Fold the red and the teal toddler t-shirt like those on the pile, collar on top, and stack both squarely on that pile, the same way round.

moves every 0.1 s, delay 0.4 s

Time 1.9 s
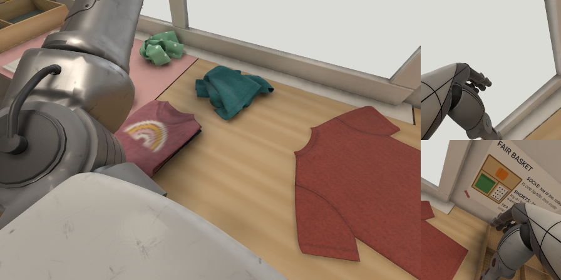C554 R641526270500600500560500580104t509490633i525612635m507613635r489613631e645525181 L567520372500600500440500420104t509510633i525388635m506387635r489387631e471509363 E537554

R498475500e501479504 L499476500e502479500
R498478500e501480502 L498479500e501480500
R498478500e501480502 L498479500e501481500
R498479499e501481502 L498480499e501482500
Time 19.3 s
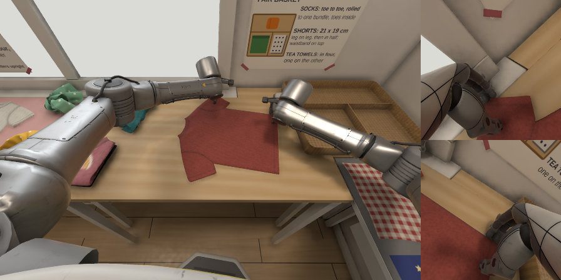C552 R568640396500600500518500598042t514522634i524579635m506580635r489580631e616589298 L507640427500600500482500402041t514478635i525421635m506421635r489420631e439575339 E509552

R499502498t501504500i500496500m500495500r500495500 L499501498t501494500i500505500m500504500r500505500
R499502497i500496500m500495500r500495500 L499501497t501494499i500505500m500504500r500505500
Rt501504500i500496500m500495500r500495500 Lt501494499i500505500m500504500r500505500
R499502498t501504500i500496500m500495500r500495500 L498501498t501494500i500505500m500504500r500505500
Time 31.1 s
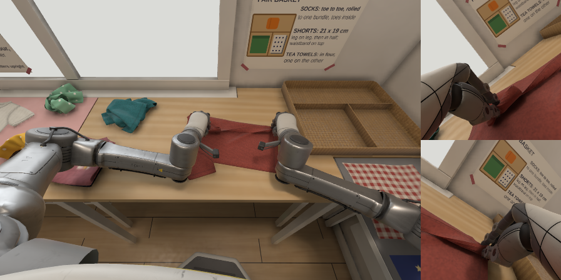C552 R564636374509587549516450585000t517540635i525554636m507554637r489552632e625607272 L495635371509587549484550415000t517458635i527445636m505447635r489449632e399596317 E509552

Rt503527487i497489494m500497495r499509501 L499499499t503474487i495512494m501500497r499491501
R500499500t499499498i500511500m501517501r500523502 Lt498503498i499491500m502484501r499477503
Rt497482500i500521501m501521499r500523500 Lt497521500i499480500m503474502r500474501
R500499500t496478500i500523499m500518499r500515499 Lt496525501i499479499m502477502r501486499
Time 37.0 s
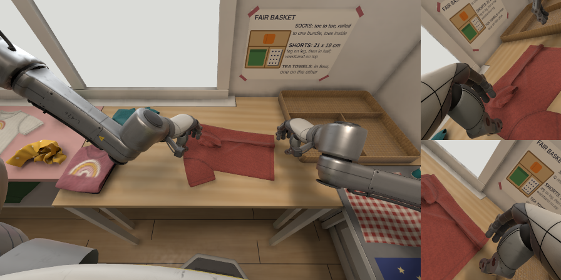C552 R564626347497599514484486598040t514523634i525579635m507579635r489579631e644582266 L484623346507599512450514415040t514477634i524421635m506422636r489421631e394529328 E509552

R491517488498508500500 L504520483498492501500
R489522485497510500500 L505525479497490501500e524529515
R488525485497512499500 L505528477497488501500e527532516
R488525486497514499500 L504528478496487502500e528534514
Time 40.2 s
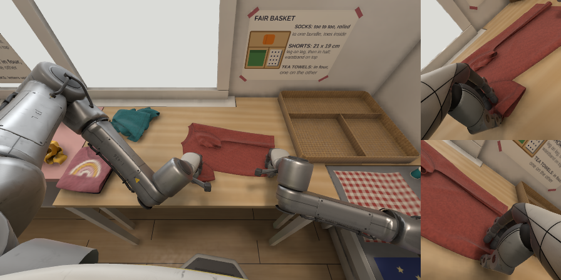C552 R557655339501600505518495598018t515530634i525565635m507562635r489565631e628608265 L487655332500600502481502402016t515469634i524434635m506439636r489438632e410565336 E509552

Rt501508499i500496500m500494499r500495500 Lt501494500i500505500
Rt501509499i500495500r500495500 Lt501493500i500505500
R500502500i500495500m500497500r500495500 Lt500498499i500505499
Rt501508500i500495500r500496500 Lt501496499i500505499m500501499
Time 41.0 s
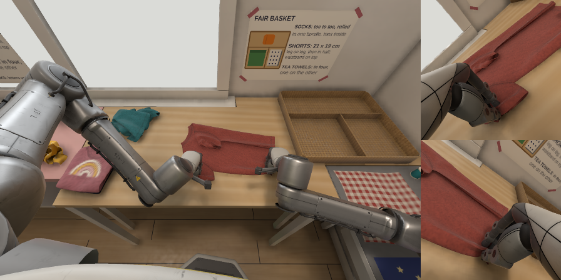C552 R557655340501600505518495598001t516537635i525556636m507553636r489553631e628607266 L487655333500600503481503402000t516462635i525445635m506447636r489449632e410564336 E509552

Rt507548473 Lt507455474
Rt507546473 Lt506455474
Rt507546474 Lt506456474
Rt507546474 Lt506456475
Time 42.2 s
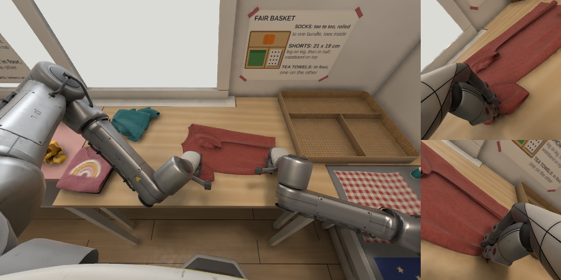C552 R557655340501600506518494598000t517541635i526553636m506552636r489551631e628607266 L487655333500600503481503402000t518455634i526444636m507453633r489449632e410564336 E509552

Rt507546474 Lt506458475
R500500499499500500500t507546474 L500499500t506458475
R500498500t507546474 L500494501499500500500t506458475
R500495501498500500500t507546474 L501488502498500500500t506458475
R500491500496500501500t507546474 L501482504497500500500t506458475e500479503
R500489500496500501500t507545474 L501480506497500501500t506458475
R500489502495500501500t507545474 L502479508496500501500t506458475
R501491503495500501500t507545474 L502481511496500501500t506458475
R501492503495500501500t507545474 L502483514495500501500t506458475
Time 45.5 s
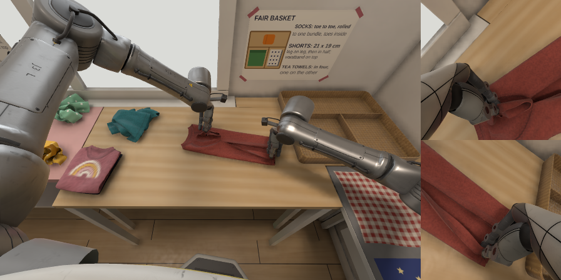C552 R560650353492590457516544588000t517541635i526553636m506552636r489551631e623593287 L496647381492589456483455412000t518454634i526444636m507452634r489449632e432537343 E509552

Rt507545474 L499499499t506460476
Rt507545474 Lt506460476
Rt507545474 Lt506460476
Rt507545474 Lt506460476
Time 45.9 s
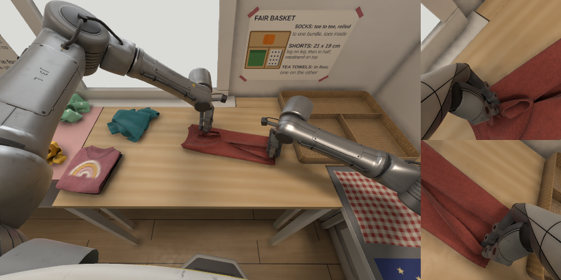C552 R560651353492589456516545588000t517541635i526553636m506552636r489551631e623593288 L496648383492589455483454413000t518454634i526444636m507452634r489449632e433540343 E509552

Rt507545474 L499499500t506460476
Rt507545474 Lt506460476
Rt507545474 Lt506460476
Rt507545474 L499499499t506460476
Rt507545474 Lt506460476
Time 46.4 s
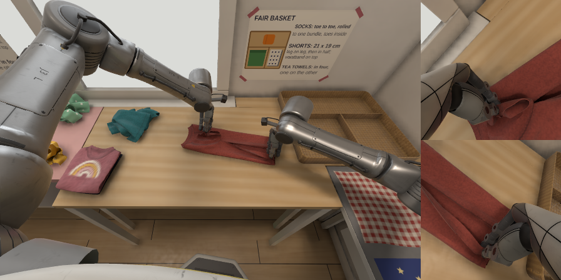C552 R560651353492589456516545588000t517541635i526553636m506552636r489551631e623593288 L496648383492589455484454412000t518454634i526444636m507452634r489449632e433539343 E509552

Rt507545474 Lt506460476
Rt507545474 Lt506460476
Rt507545474 L499498498t506460476
R499498498t507545474 L499496496t506460476
R499497497t507545474 L498494493t506460476
R499497496t507545474 L497493491t506460476
R499498495t507545474 L497493489t506460476
R499499496t507545474 L498496488t506460476
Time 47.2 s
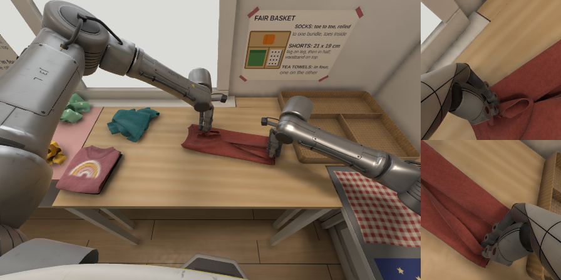C552 R560651353492589456516545588000t517541635i526553636m506552636r489551631e623593288 L496648383492589455484454412000t518454634i526444636m507452634r489449632e433539343 E509552

R499500496t507545474 L498500489t506460476
R499501497t507545474 L498505491t506460476
R499502497t507545474 L498507492t506460476
R499502498t507545474 L498508494t506460476
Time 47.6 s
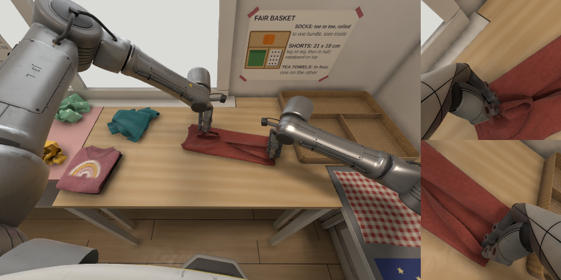C552 R560651352492589456516545588000t517541635i526553636m506552636r489551631e623593287 L495646380492589455484455412000t518454634i526444636m507452634r489449632e431537342 E509552

R499501498t507545474 L498506496t506460476e504505501
R500500499t507545474 Lt506460476e505502501
Rt507545474 Lt506460476
Rt507545474 L500499499t506460476
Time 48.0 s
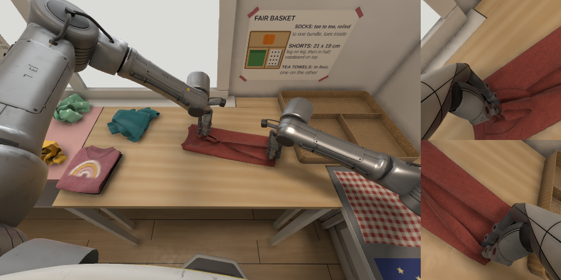C552 R560651351492589456516545588000t517541635i526553636m506552636r489551631e623594287 L494648376492589455484455412000t518454634i526444636m507452634r489449632e429537342 E509552

Rt507545474 Lt506460476
Rt507545474 Lt506460476
Rt507545474 Lt506460476
Rt506545474 Lt505460477
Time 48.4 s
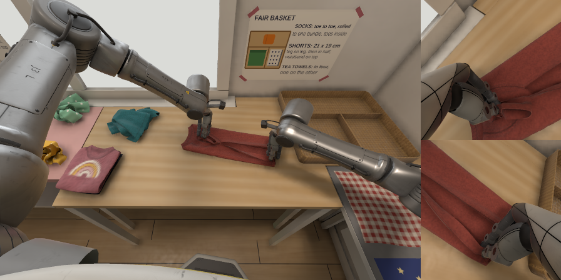C552 R560652351492589456516545588000t517541635i526553636m506552636r489551631e623594287 L494649375492589455484454412000t518454634i526444636m507452634r489449632e430538342 E509552

Rt505536481i495483491m499492494r500505501 Lt503469484i495519491m499504496r500496500
Rt500511494i498502499m500508499r500512501 L500499499501500500500t499494496i498500497m500489500r500488500
R499498500502500500500t498488499i500518500m500518500r500522501 L500499500502500500500t497516500i500484499m500479501r500479500
R500498501503500499500t497481500i500519500r500517500 L499499500502500499500t496522501i500483499m500479502r500483500
R500498501503500499500t496477502i500519499m500518500r500509499 L499499501503500499500t496525502i499483500m499481502
R500498501503500500500t498490501i500508500m500509500r500506499 L500499501503500499500t498511500i500493500r500494500
R500498502503500500500t500498500m500504500 L500499501503500499500t500502500i500499500
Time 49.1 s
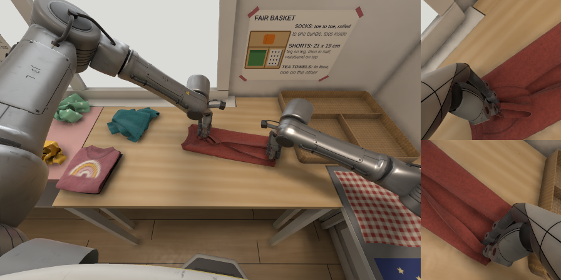C552 R560652351492590456516545588000t518544633i525558636m506558635r489559632e623594287 L494649375492589456484455412000t518452633i525439636m507448633r489441632e430538342 E509552

R500498502503500499500t500502500i500499500 L500498501503500500500m500499500
R500498501505500499500i500499500 L500498502506500499500
R500498501509500498500 L500499502509500498500
R499499500512500497500 L499499501512500498500
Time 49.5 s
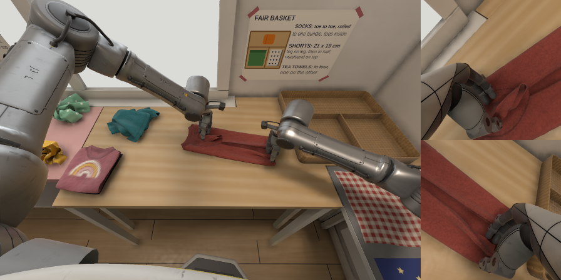C552 R560651352493592460516540590037t514524634i525577635m506577635r489574631e624594286 L495649377493591460483459410036t514476634i525423635m506425635r489426632e429538342 E509552

R499499500515500497500 L499498500514500497500
R500498500516500497500 L500499500515500496500
R500499500516500497500 L500499501516500496500e487518497
R500500501516500497500e502510487 L500499502516500497500
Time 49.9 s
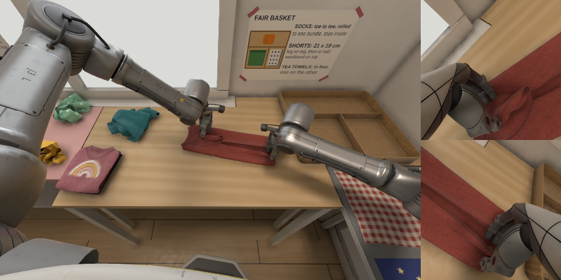C552 R561651354495595470517530594035t514525634i525576636m506576635r489576631e624595284 L495649378494595470483469407034t514474634i525424635m506424635r489424632e426539342 E509552

R500500501516500497500 L501500503516500497500
R500500502514500497500 L501499504515500496500
R500500503513500498500 L501499504513500496500
R501500507510500498500 L501499508510500498500
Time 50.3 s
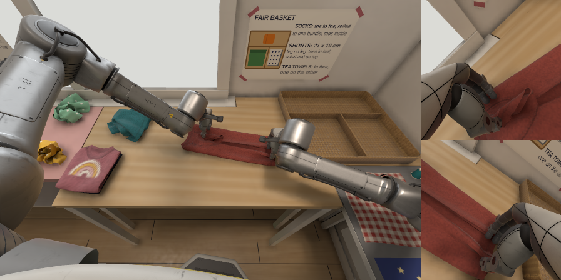C552 R561650356499600493518507598034t514525634i525576636m506576635r489576631e626599278 L495648380498600493482492402034t514474634i525424635m506424635r489424632e420544341 E509552

R502500511507500499500 L502500511507500499500
R503499513505500499500 L503500514505500499500
R503499513504500499500 L503500514504500499500
R502498510504499500500 L503498512504501499500
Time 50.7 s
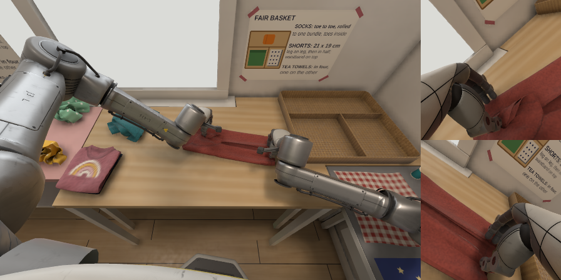C552 R561650358503599514518486597034t514525634i525576636m506576635r489576631e627604273 L496648383503599513482513403034t514474634i525424635m506424635r489424632e416553339 E509552

R501497505503498500500 L502496511502503499500e503499501
R504489501499496500500 L499488510499507500500e498485501
R506479500494493500500e515474509 L495478510495511502500
R508469498492491501500e519465511 L491469509493513502500
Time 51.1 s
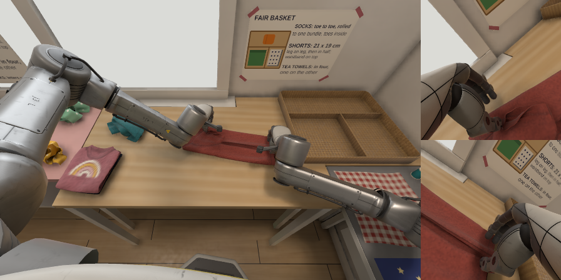C552 R562650364504598521517479596034t514525634i525576636m506576635r489576631e625605273 L497648390504598520482521404034t514474634i525424635m506424635r489424632e416557339 E509552

R509462497493492501500e520463509 L489462508493512502500
R508465496494494501500 L490466506494509502500
R506473496495495500500 L492473504496507501500
R504485498497497500500 L495485501
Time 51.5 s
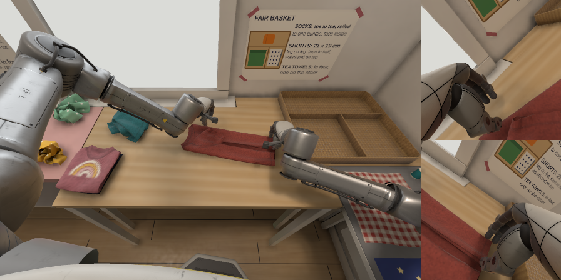C552 R564644365502599517509483598034t514525634i525576636m506576635r489576631e629600274 L496642395505599516470517406034t514474634i525424635m506424635r489424632e415551339 E509552

R501493499 L497494500499501500500
hold
hold
L500499499
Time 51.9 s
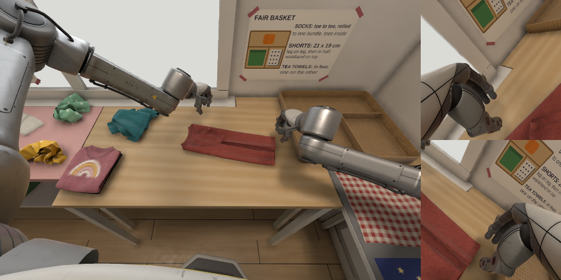C552 R567632364501600509501491600034t514525634i525576636m506576635r489576631e636586277 L492629397504600508457509410034t514474634i525424635m506424635r489424632e412534337 E509552

hold
hold
hold
L500499499
hold
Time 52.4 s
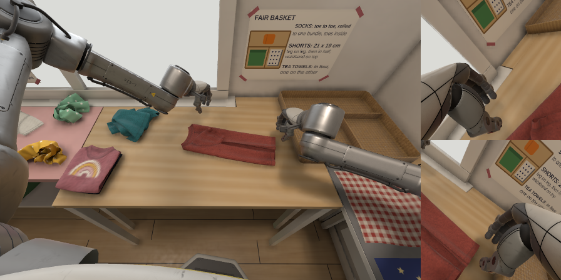C552 R568631364500600509501491600034t514525634i525576636m506576635r489576631e636585277 L492629397504600508457509410034t514474634i525424635m506424635r489424632e411533337 E509552

L500499498
hold
R500499499500499500500t500498500i500502500m500503500r500502500 L500500499500501500500t500503500i500497500m500497500r500496500
R499500497500496500500t499494500i500506500m500506500r500506500 L503499499500503500500t499506500i500494500m500494500r500494500
R498500494500493500500t499495500 L506499497500506501500
R498500491500490500500 L510499496500509501500
R498500489500487500500 L513499496500511500500
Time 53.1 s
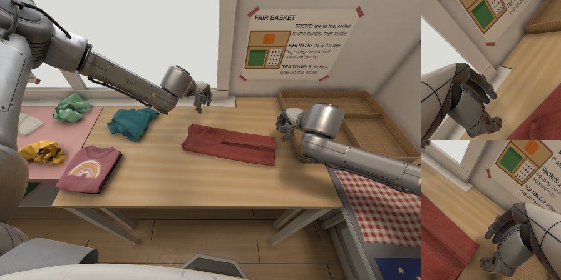C552 R568631364500600509500491600034t514525634i525576636m506576635r489577631e636585277 L493629397504600508457509410034t514474634i525424635m506424635r489424632e411533337 E509552

R497501488500485500500 L515499496499513500500
R497502488500484500500 L516499495499514500500
R496502489500484500500 L517499494500514500500
R496503489499484500500 L518500493500513501500
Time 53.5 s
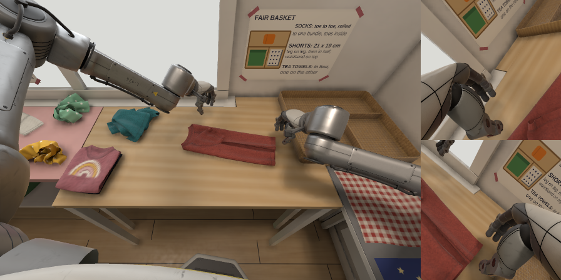C552 R567631361499600509488491599045t514520634i525582636m506582635r489582631e638583275 L496629396504600507447508415045t514480634i525418635m506419635r489418632e413532338 E509552

R496503490499484501500e507483498 L519500493500513501500
R497502491500484501500 L521500493499514500500
R497503492500484500500 L521500493499514500500
R496504492499484500500 L521500493500513500500
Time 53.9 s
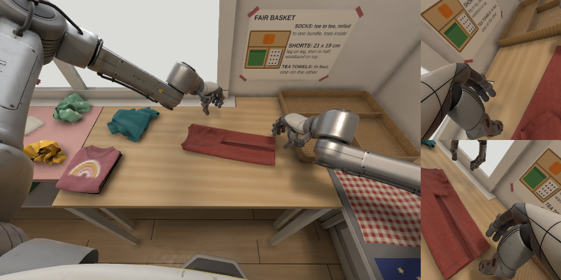C552 R565633356498600508465492593045t514520634i525582636m506582635r489582631e642579271 L504629394504600505431507428046t514480634i525418635m506418635r489418632e417531339 E509552

R496503493499484500500 L522500492500513500500
R496503494499484500500 L523501491499514500500
R496504494499484500500 L523501492499514501500
R496504495499484500500 L524500492500514501500
